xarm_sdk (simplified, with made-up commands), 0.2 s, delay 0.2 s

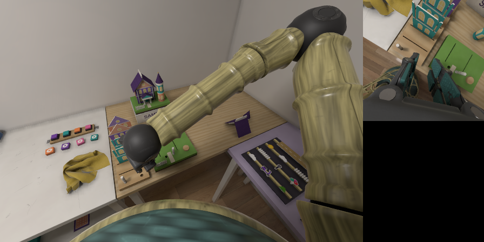R 375 172 147, 27 27 -93, 72 -69 1, 32. Base. Head 5 45. Camera 131 6 620, 71 6 -70, 8 -100 0
arm.set_servo_cartesian([374.9, 172.1, 146.9, 179.5, -22.3, 46.3])
arm.set_gripper_position(242)
base.move(0.0, 0.0, 0.0)
head.move(4.7, 44.8)

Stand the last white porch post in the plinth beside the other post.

arm.set_servo_cartesian([329.8, 240.9, 125.6, 180.3, -22.4, 51.1])
